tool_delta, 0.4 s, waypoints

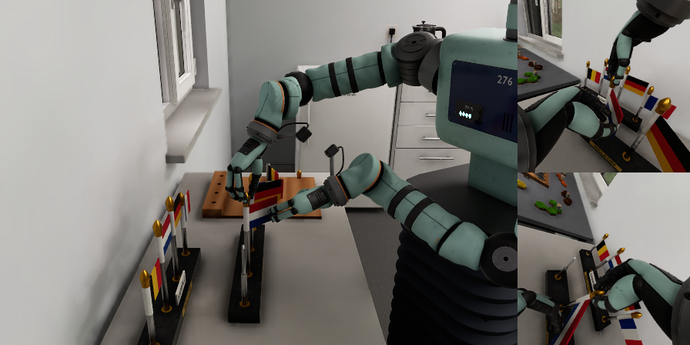R -30 386 807, 1 100 0, -79 0 -62, 8, tips 11 28 104, 21 47 105, 5 49 105. L 34 435 840, -68 53 50, 59 0 80, 13, tips 13 -26 105, 18 -52 105, 4 -52 105. Base. Camera 589, 0 38 92, 100 1 0

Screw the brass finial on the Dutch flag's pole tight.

R501502502500500552492t505527489i497488495m499487494 L500499500500500500501t500499500m500500500 B500500501
